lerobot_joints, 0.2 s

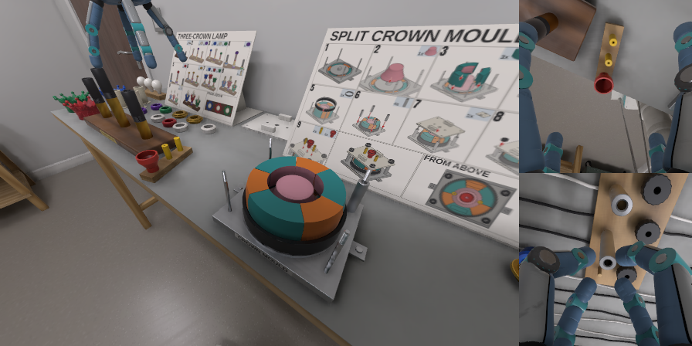R joints 51 124 -110 87 -46 46 4, 109 -745 93, 0 0 -100, -58 81 1, 28, tips 0 -20 123, 20 0 123, 0 21 123, -21 0 123. L joints 105 66 -105 90 -67 75 -4, 504 313 219, 0 -1 -100, 74 -67 0, 126, tips 0 73 123, 73 0 123, 0 -72 124, -73 0 123. Torso joints 495. Base. Head 11 38. Camera 160 17 251, 77 16 -62, 20 -98 0
{"right_j1.pos": 50.9, "right_j2.pos": 124.0, "right_j3.pos": -110.1, "right_j4.pos": 87.0, "right_j5.pos": -46.2, "right_j6.pos": 46.2, "right_j7.pos": 4.2, "right_grip.pos": 22, "right_thumb_x.pos": 0.0, "right_thumb_y.pos": -20.3, "right_thumb_z.pos": 123.0, "right_index_x.pos": 20.4, "right_index_y.pos": 0.0, "right_index_z.pos": 122.9, "right_middle_x.pos": 0.0, "right_middle_y.pos": 20.8, "right_middle_z.pos": 122.9, "right_ring_x.pos": -20.6, "right_ring_y.pos": 0.0, "right_ring_z.pos": 122.9, "left_j1.pos": 105.0, "left_j2.pos": 65.8, "left_j3.pos": -105.2, "left_j4.pos": 90.1, "left_j5.pos": -66.6, "left_j6.pos": 74.8, "left_j7.pos": -4.3, "left_grip.pos": 100, "left_thumb_x.pos": 0.0, "left_thumb_y.pos": 73.0, "left_thumb_z.pos": 123.4, "left_index_x.pos": 72.7, "left_index_y.pos": 0.0, "left_index_z.pos": 123.0, "left_middle_x.pos": 0.0, "left_middle_y.pos": -72.0, "left_middle_z.pos": 123.5, "left_ring_x.pos": -72.9, "left_ring_y.pos": 0.0, "left_ring_z.pos": 123.1, "t1.pos": 495.0, "forward.pos": 0.0, "left.pos": 0.0, "turn_left.pos": 0.0, "pan.pos": 11.4, "tilt.pos": 38.2}

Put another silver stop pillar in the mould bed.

{"right_j1.pos": 50.6, "right_j2.pos": 122.2, "right_j3.pos": -112.0, "right_j4.pos": 86.7, "right_j5.pos": -44.8, "right_j6.pos": 43.8, "right_j7.pos": 3.3, "right_grip.pos": 22, "right_thumb_x.pos": 0.0, "right_thumb_y.pos": -19.9, "right_thumb_z.pos": 123.4, "right_index_x.pos": 20.2, "right_index_y.pos": 0.0, "right_index_z.pos": 122.3, "right_middle_x.pos": 0.0, "right_middle_y.pos": 20.7, "right_middle_z.pos": 122.4, "right_ring_x.pos": -20.3, "right_ring_y.pos": 0.0, "right_ring_z.pos": 122.3, "left_j1.pos": 105.0, "left_j2.pos": 65.8, "left_j3.pos": -105.2, "left_j4.pos": 90.1, "left_j5.pos": -66.6, "left_j6.pos": 74.7, "left_j7.pos": -4.3, "left_grip.pos": 100, "left_thumb_x.pos": 0.0, "left_thumb_y.pos": 72.9, "left_thumb_z.pos": 123.5, "left_index_x.pos": 72.1, "left_index_y.pos": 0.0, "left_index_z.pos": 123.3, "left_middle_x.pos": 0.0, "left_middle_y.pos": -72.9, "left_middle_z.pos": 123.2, "left_ring_x.pos": -72.8, "left_ring_y.pos": 0.0, "left_ring_z.pos": 123.3, "t1.pos": 495.0, "forward.pos": 0.2, "left.pos": 0.0, "turn_left.pos": 0.0, "pan.pos": 11.4, "tilt.pos": 38.2}
